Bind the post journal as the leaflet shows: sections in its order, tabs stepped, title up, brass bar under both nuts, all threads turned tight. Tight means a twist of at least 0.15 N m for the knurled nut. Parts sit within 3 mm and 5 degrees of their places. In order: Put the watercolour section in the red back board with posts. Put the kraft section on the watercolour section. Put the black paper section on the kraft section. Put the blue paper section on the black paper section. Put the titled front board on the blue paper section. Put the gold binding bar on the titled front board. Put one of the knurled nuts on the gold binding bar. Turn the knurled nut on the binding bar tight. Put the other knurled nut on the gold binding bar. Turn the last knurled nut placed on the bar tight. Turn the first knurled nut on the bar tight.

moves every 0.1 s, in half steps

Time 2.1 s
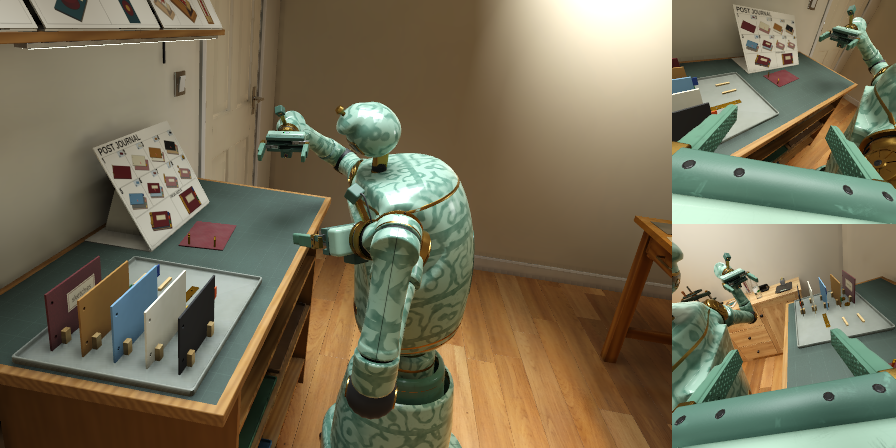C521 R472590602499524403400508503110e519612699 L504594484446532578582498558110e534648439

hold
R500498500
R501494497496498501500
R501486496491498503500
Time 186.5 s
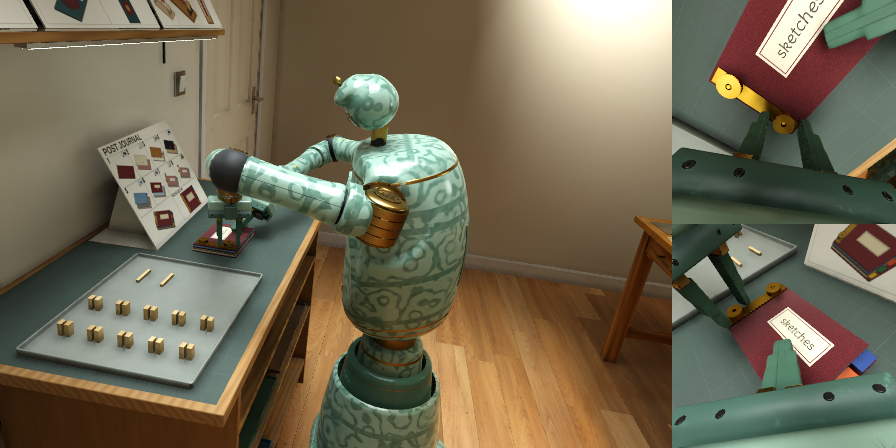C521 R441646597449555434421499561000e508600692 L442646572500600500593500537037e456573504

L500500500500396500500
L498500501497396499500
L498500501499396498500
L500500500500398500500
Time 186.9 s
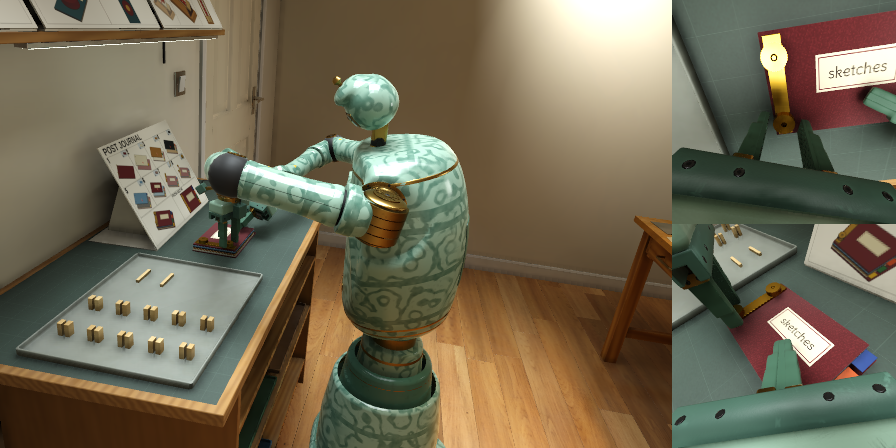C521 R441646597449555434421499561000e508600692 L442646572500600500539500592037e456575503

L500500500500398500500
L500500500499396498500
L498500501499396498500
L498502501497396499500
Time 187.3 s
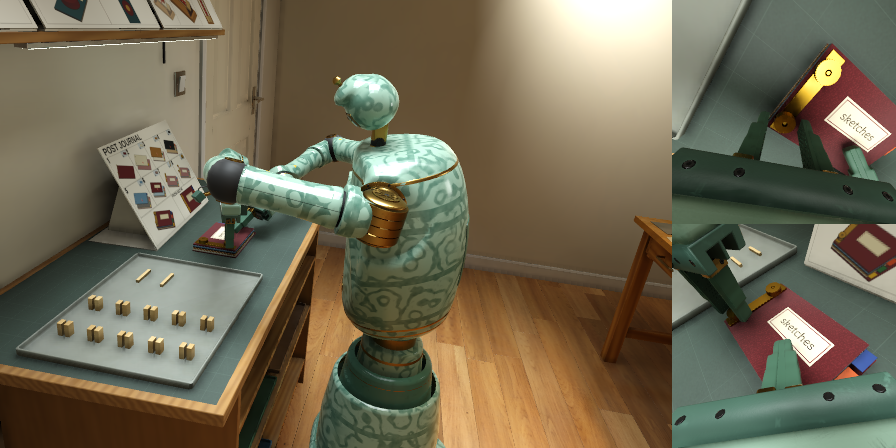C521 R441646597449555434421499561000e508600692 L442646572500600500463500593037e455578502

L498502501498396501500
L500500500500398500500
L500500500500398500500
L498500501499396498500
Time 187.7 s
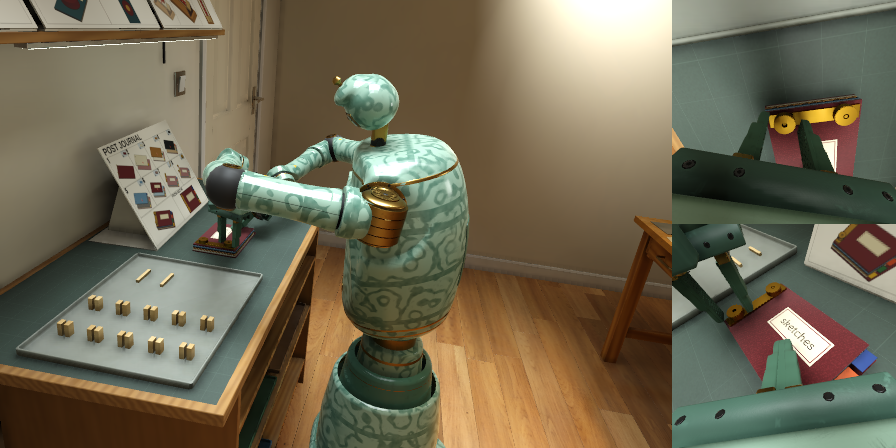C521 R441646597449555434421499561000e508600692 L442646572499600500408499539037e455581502

L498500501499404498500e499524498
L500500500500440500500
hold
hold
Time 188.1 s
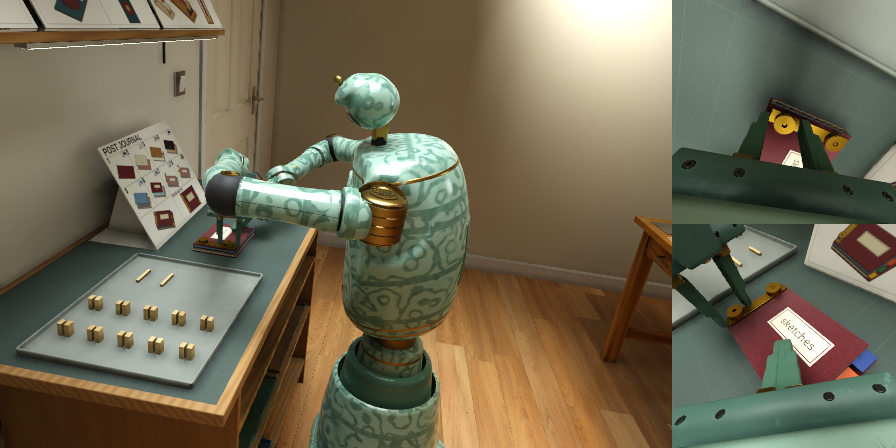C521 R441646597449555434421499561000e508599692 L442646572500600500400500494037e455584501

hold
L498500501500546500463
L498500501500592500500
L500500500500610500500
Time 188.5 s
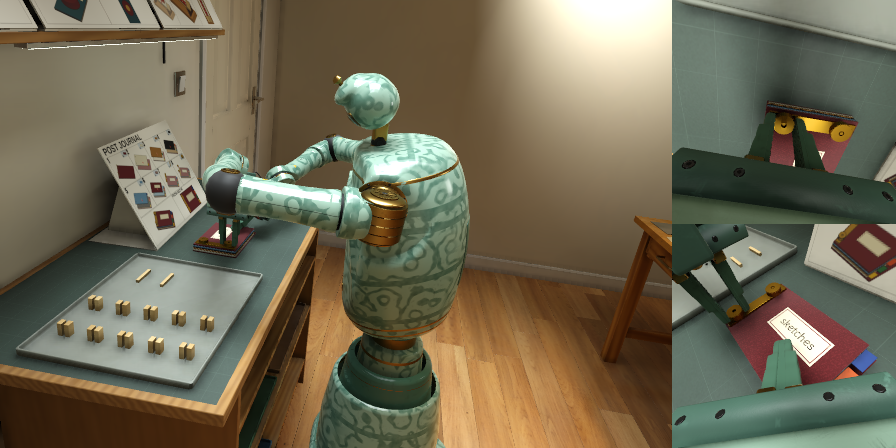C521 R441646597449555434421499561000e508599692 L442646572500600500404500527023e455583502

L500500500500612500500
L500500500500610500500
L500500500501610502500
L500500500501612502500
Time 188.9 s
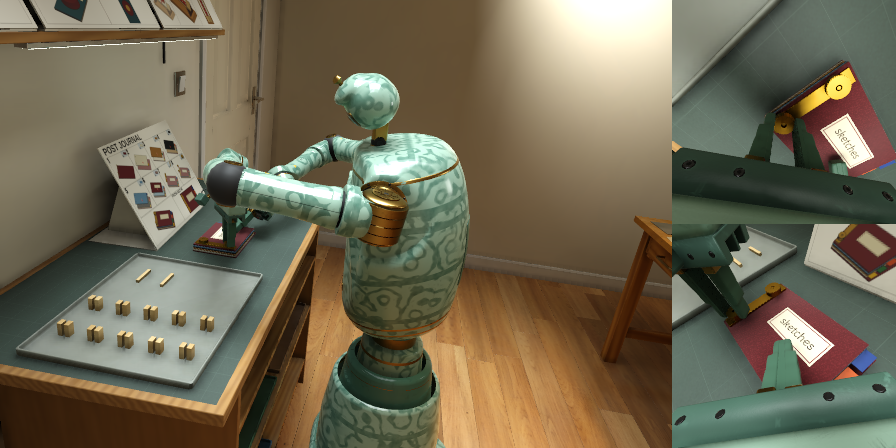C521 R441646597449555434421499561000e508599692 L442646572500600500456500590023e455579503

L500500500500610500500
L500500500500610500500
L500500500500610500500
L500502500502610499500
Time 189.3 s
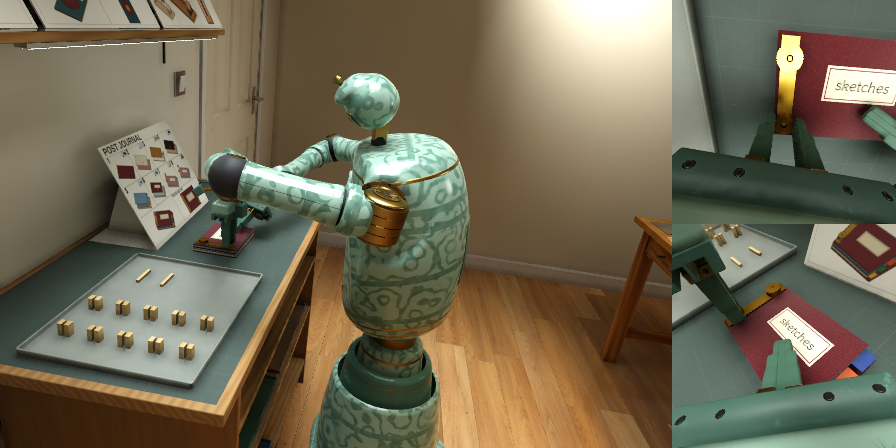C521 R441646597449555434421499561000e508599692 L442646572500600500538500593023e456575504

L500502500502610499500
L500502500503612501500
L499502498501610502500
L499502498500610500500
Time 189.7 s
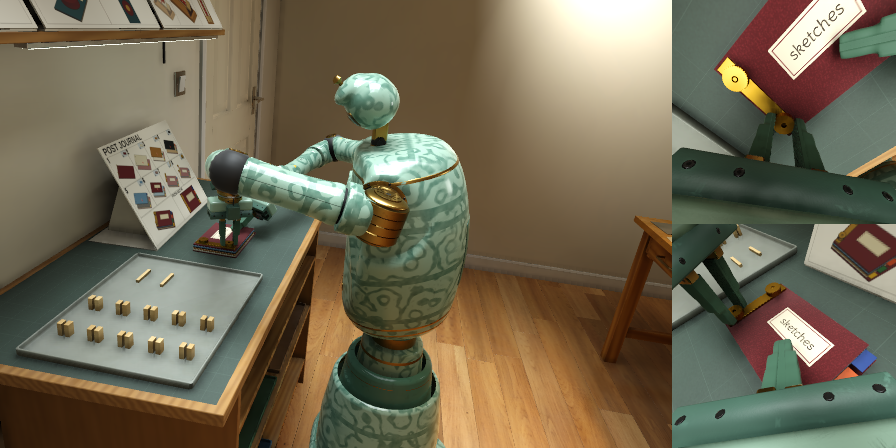C521 R441646597449555434421499561000e508599692 L442646572500600500594500534023e456573504

L499502498500610500500
L499502498500610500500
L499502498500610500500
L499502498500610500500
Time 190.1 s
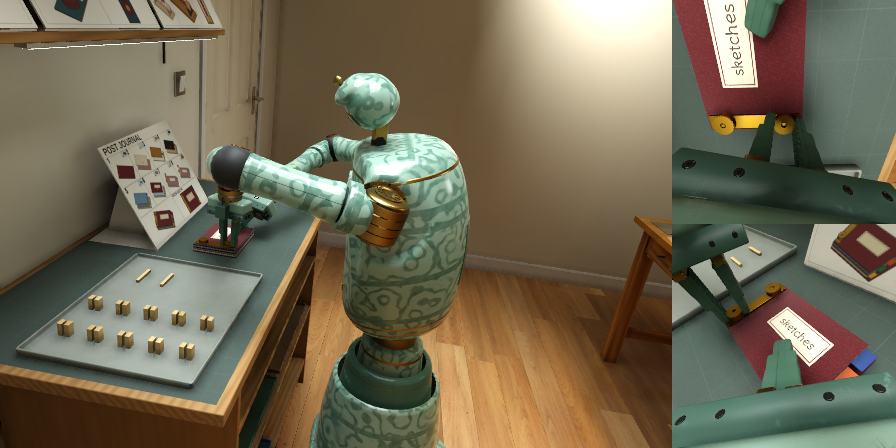C521 R441646597449555434421499561000e508599692 L442646572500600500588500453023e457571505

L500502500501610502500
L500502500501612502500
L500502500500612500500
L499502498500610500500
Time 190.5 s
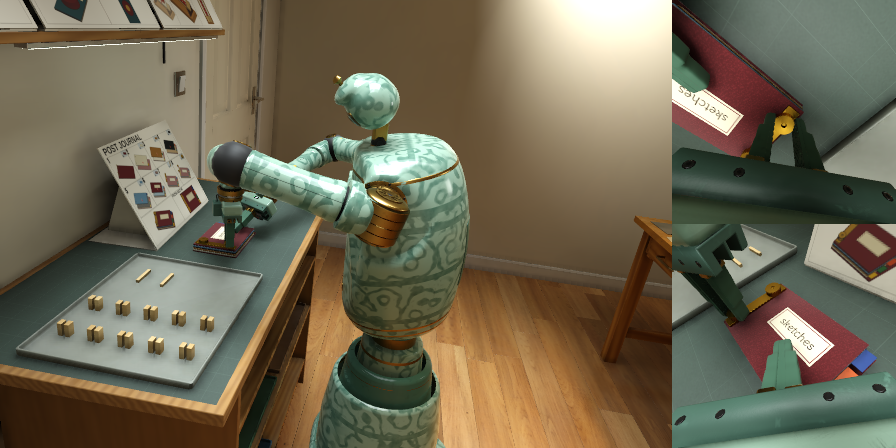C521 R441646597449555434421499561000e508599692 L442646572500600500524500403023e457569505

L499502498500610500500
L500502500500610500500
L500502500500602500500
L500502500502564499500
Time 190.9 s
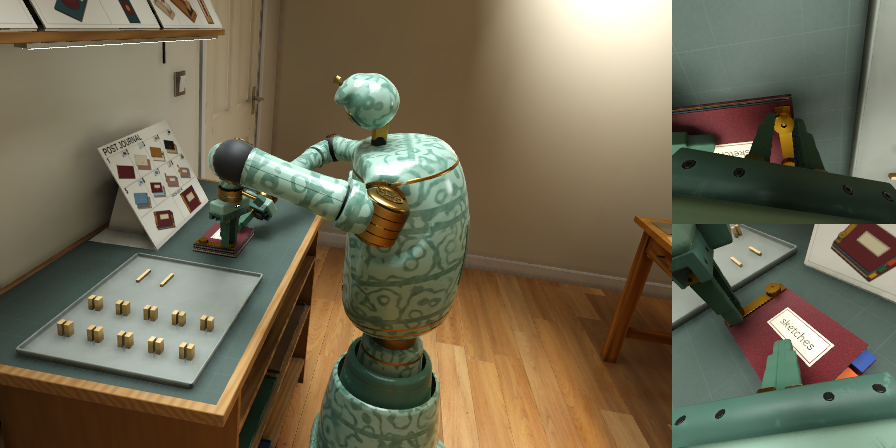C521 R441646597449555434421499561000e508599692 L442646572500600500446500416023e458568506

hold
hold
L500502500500500500500
L500502500500500500514
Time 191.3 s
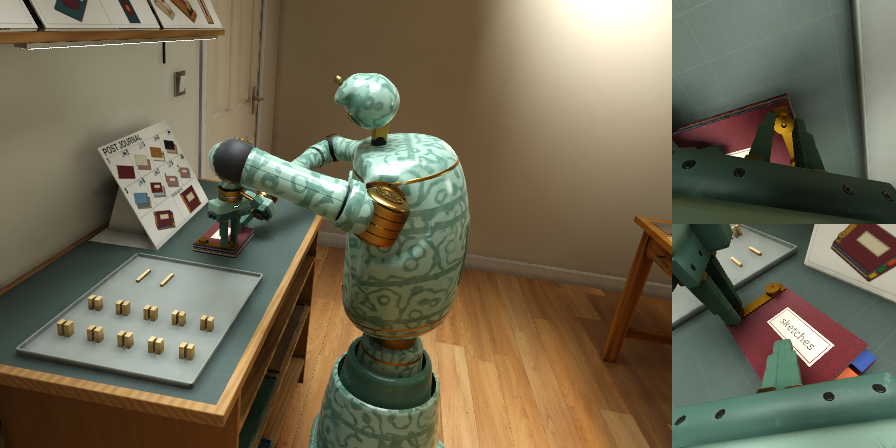C521 R441646597449555434421499561000e508599692 L442646572500600500437500422023e458568506

hold
L498498501
hold
L497498499500492500500
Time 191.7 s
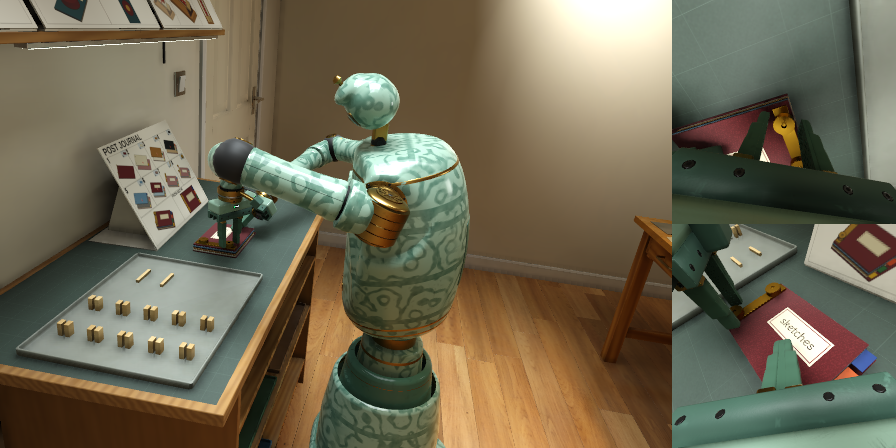C521 R441646597449555434421499561000e508599692 L442646572500600500438500422037e458568506

L499500498500456500500
L500500500499418498500
L498502501499400498500
L498502501500396500500
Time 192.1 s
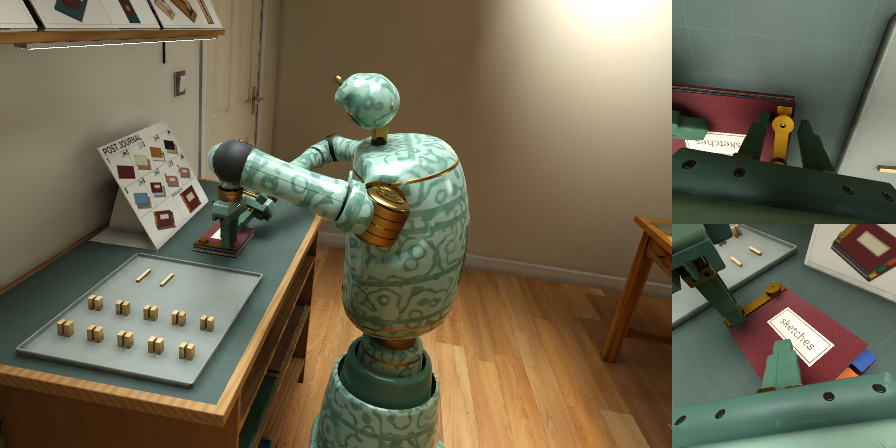C521 R441646597449555434421499561000e508599692 L442646572500600500484500401037e457569505

L500500500500396500500
L500500500499396498500
L499500503499398498500
L498500501500398500500
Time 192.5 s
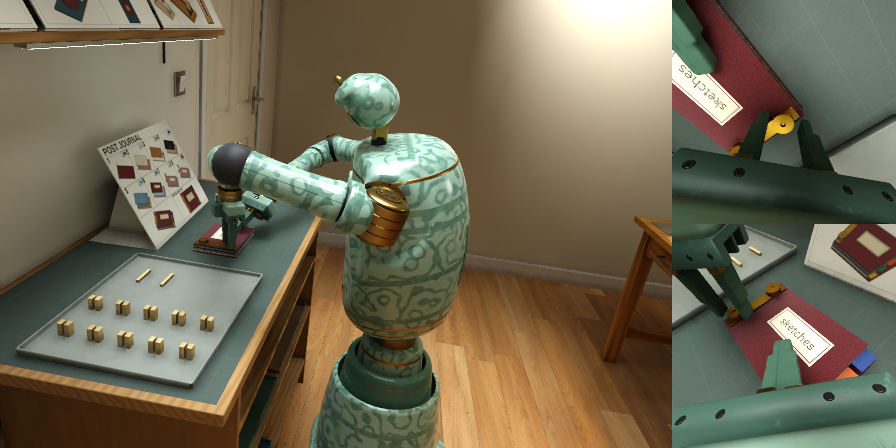C521 R441646597449555434421499561000e508599692 L442646572500600500559500419037e457570505

L500500500498396501500
L500500500500396500500
L498500501500398500500
L500502500499396498500
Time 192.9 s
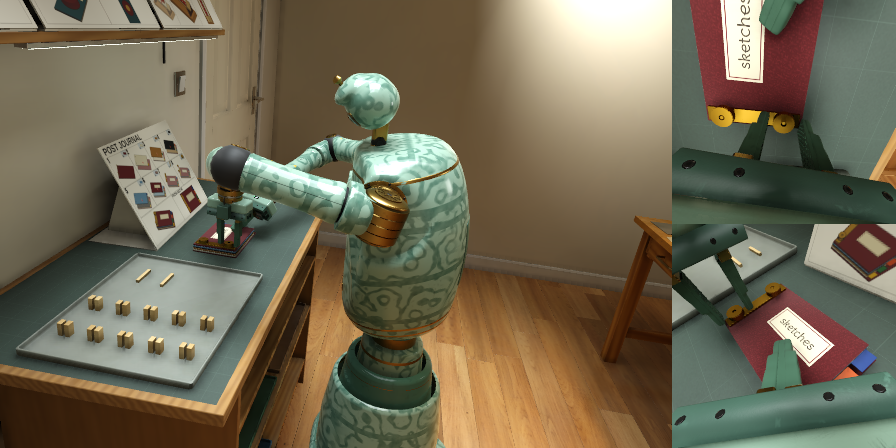C521 R441646597449555434421499561000e508599692 L442646572500600500597500475037e457571504

L500502500499396498500
L498500501500396500500
L498500501500398500500
L500500500500396500500
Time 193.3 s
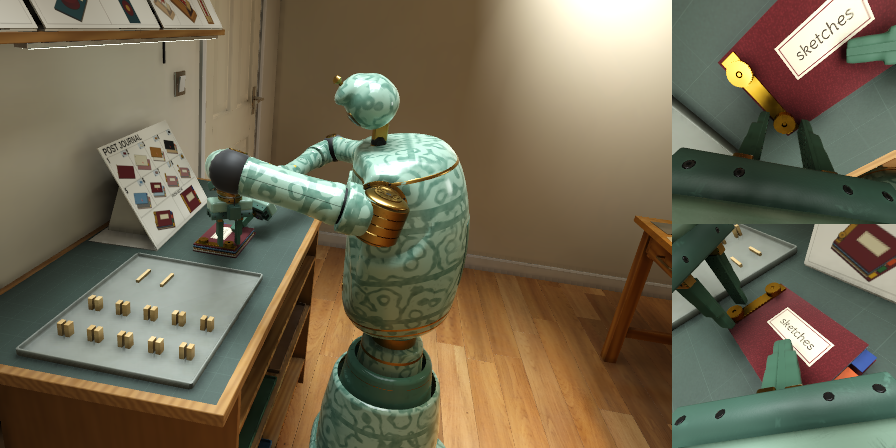C521 R441646597449555434421499561000e508599692 L442646572500600500581500559037e456573503

L500500500497396499500
L498500501499398498500
L498500501500398500500
L500500500500396500500
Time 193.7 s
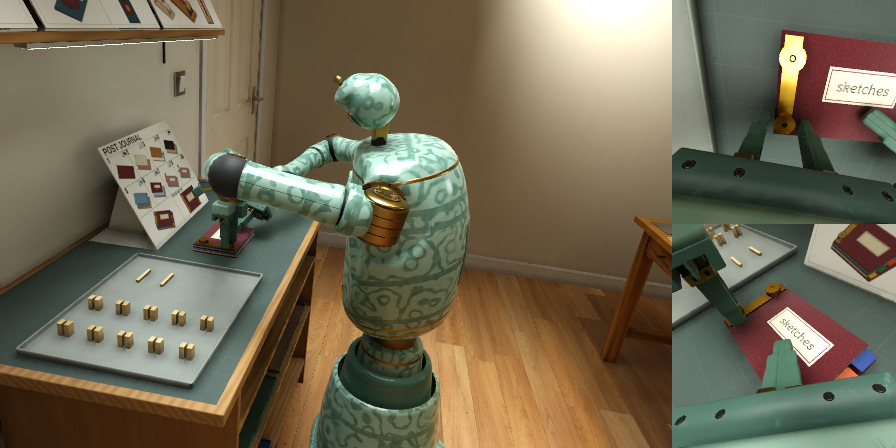C521 R441646597449555434421499561000e508599692 L442646572500600500525500597037e456576503

L500502500499396498500
L498500501497396499500
L498500501497396499500
L500500500500396500500
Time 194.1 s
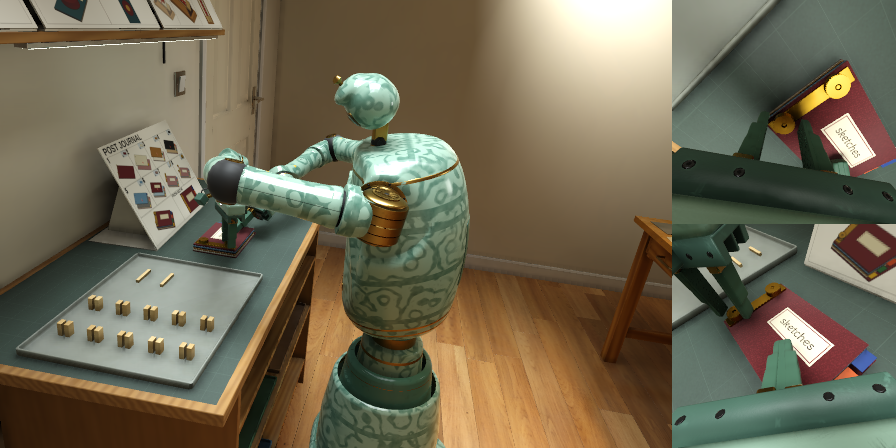C521 R441646597449555434421499561000e508599692 L442646572500600500441500580037e455578503

L500500500500398500500
L500500500499398498500
L498502501499396498500e497526497
L498502501500404500500
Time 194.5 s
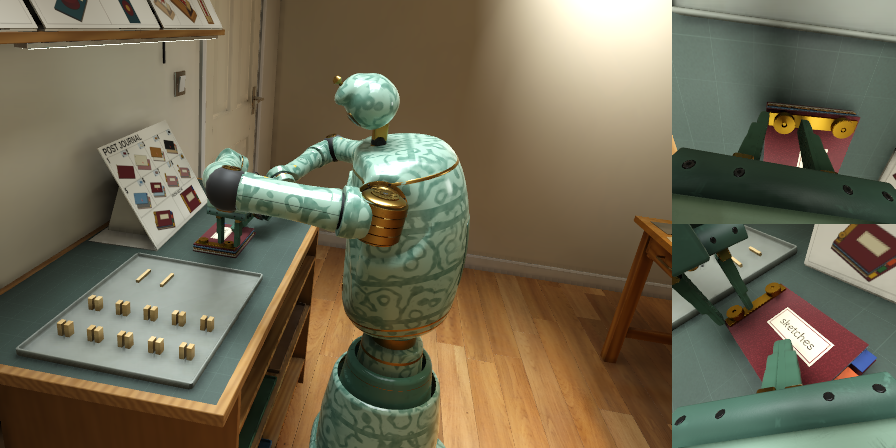C521 R441646597449555434421499561000e508600692 L442646572500600500401500515037e455583502

L500500500500440500500
hold
hold
hold
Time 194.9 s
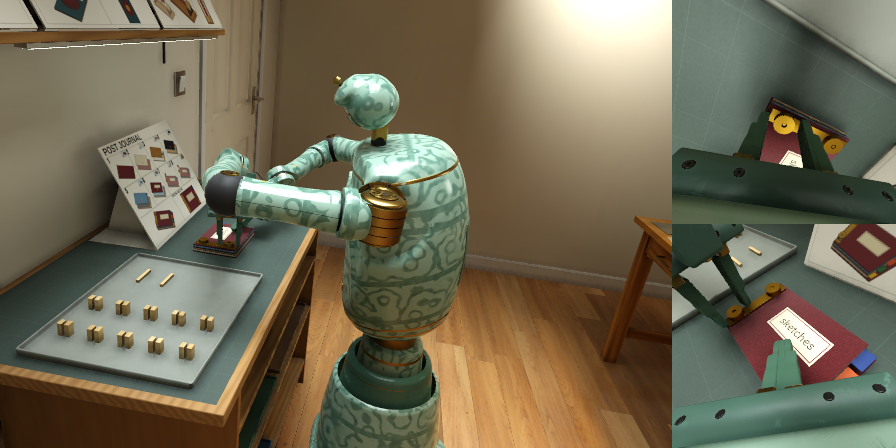C521 R441646597449555434421499561000e508600692 L442646572500600500401500488037e455584501

L498502501500544500463
L498502501500588500500
L500500500500604500500
L500500500500606500500
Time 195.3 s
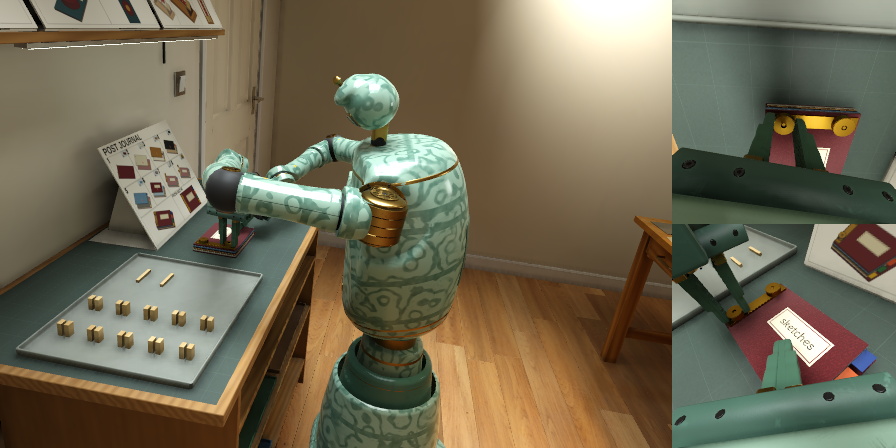C521 R441646597449555434421499561000e508600692 L442646572500600500408500539024e455582502

L500500500501606502500
L500500500501604502500
L500500500500604500500
L500500500500604500500
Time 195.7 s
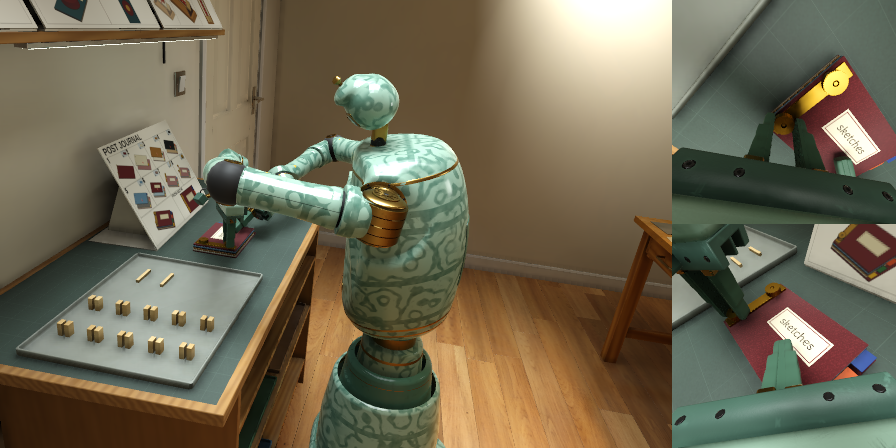C521 R441646597449555434421499561000e508600692 L442646572500600500464500593024e455578503

L502500499501604502500
L502500499501604502500
L502500499500604500500
L499500498500604500500
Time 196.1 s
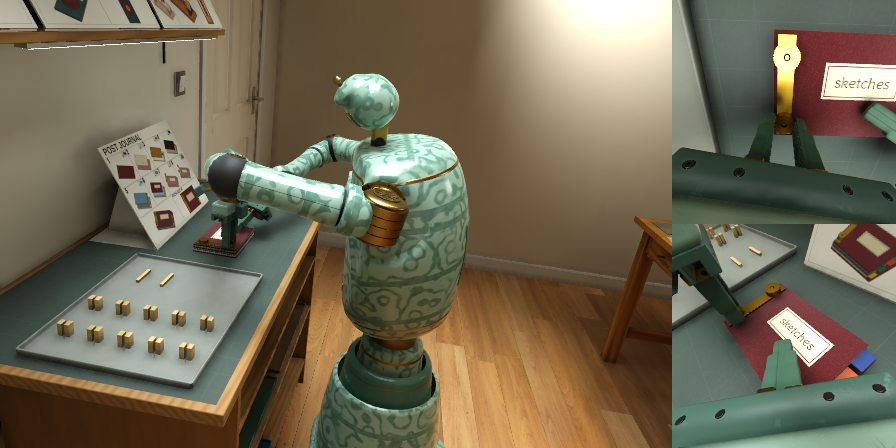C521 R441646597449555434421499561000e508600692 L442646572500600500541500591023e456575503

L499500498500606500500
L499500498500606500500
L500500500500604500500
L500500500500604500500
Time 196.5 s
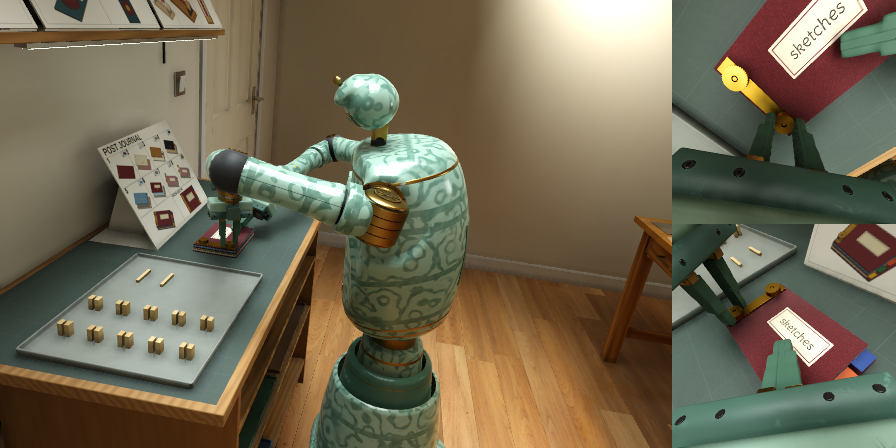C521 R441646597449555434421499561000e508600692 L442646572500600500594500535023e456573504

L500500500500604500500
L500500500500604500500
L500500500500604500500
L500500500503606501500
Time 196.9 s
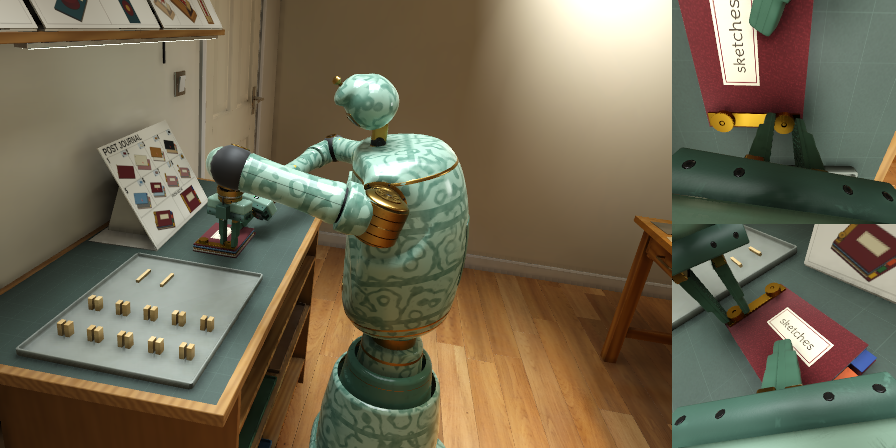C521 R441646597449555434421499561000e508600692 L442646572500600500591500458023e457571505

L500500500503606501500
L500500500500604500500
L500500500500604500500
L500502500500604500500
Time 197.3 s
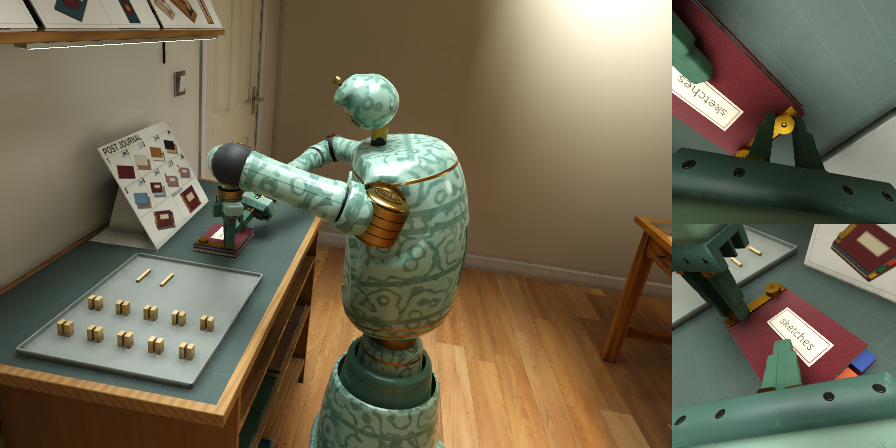C521 R441646597449555434421499561000e508600692 L442647572500600500534500406023e457570505

L500502500500604500500
L500502500500604500500
L499502498501606502500
L499502498503598501500
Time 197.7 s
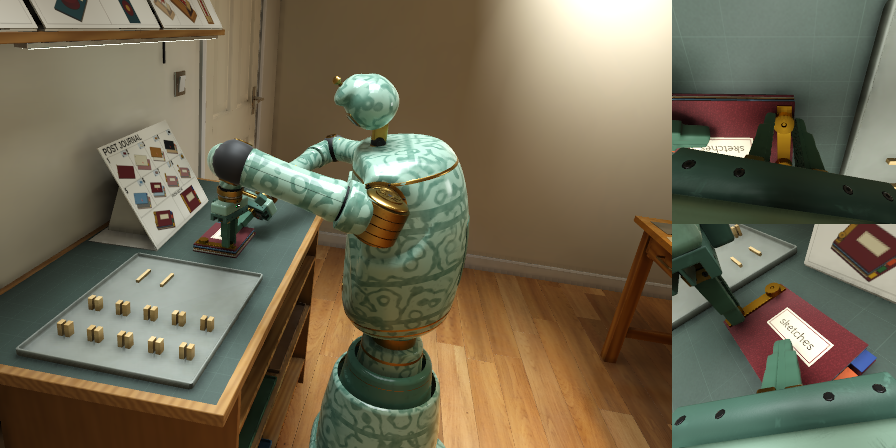C521 R441646597449555434421499561000e508600692 L442647572500600500456500410023e457568506

L499502498500560500500
L499502498499520498500
hold
L499502498500500500500
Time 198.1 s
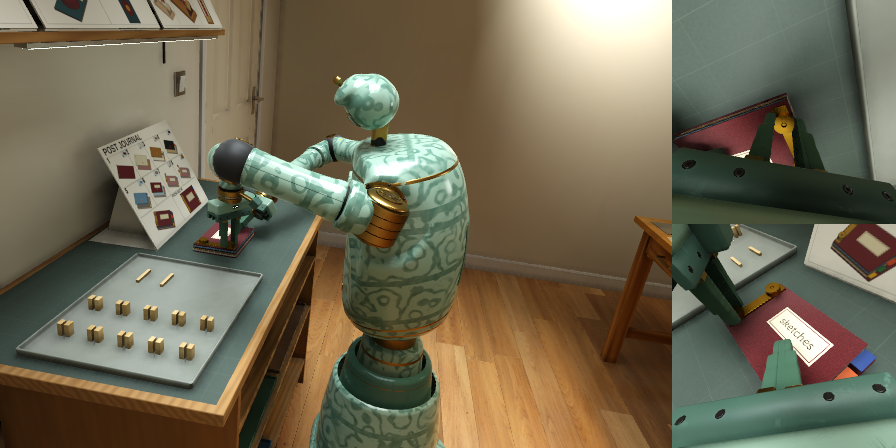C521 R441646597449555434421499561000e508600692 L442647572500600500434500425023e457568506

hold
hold
L500500500500500500500
hold
hold
hold
L500500500500500500500
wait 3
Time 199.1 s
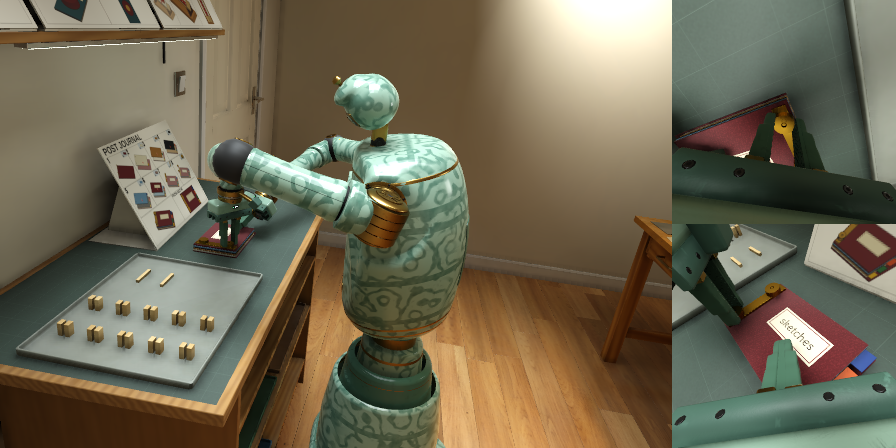C521 R441646597449555434421499561000e508600692 L442647572500600500433500426023e457568505

L500500500500498500514
hold
L501500497500498500500
hold
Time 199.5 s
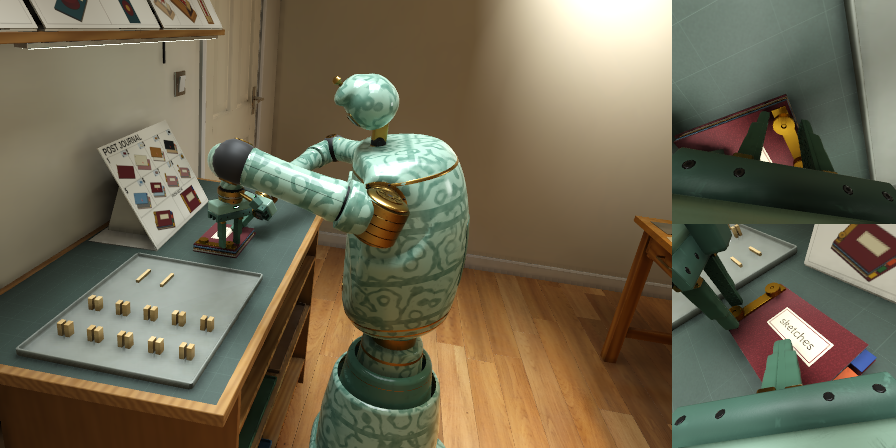C521 R441646597449555434421499561000e508600692 L442647572500600500433500425037e457568505

L498500501500498500500
L498502501499472498500
L500502500499430498500
L500500500498404501500
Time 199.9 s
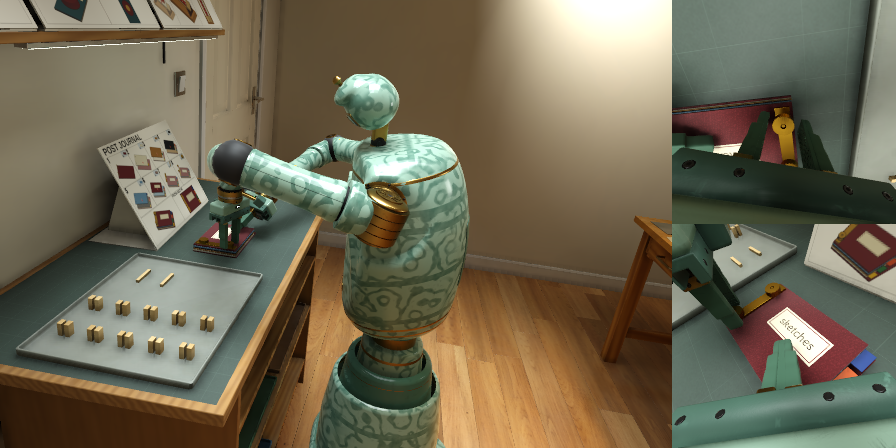C521 R441646597449555434421499561000e508600692 L442647572500600500463500407037e457569505

L498500501498398501500
L498500501499396498500
L498500501499396498500
L500500500500396500500
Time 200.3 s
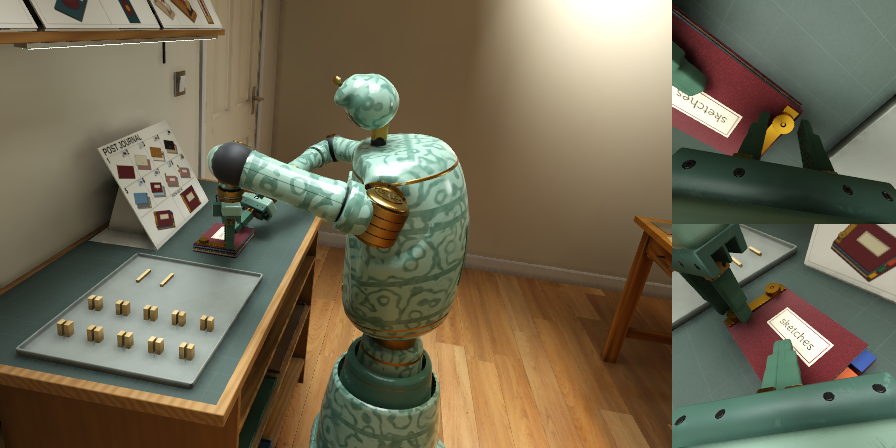C521 R441646597449555434421499561000e508600692 L442647572500600500539500408037e457570505

L500500500500396500500
L500500500500398500500
L498500501500398500500
L498500501500396500500
